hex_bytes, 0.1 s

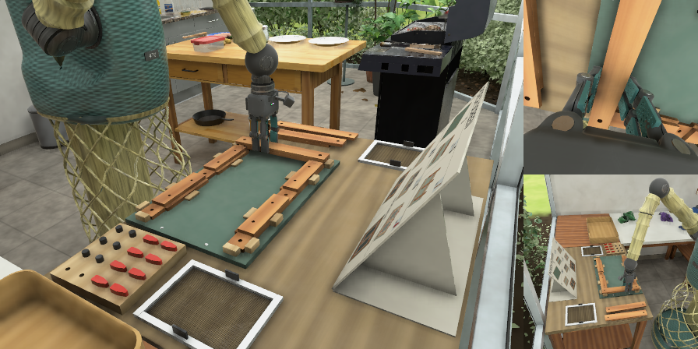R -15 448 1016, -1 100 0, -51 0 -86, 39. Base. Camera 493, -3 48 88, 100 5 0

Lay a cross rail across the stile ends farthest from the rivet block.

80780080A800800800C72800800800
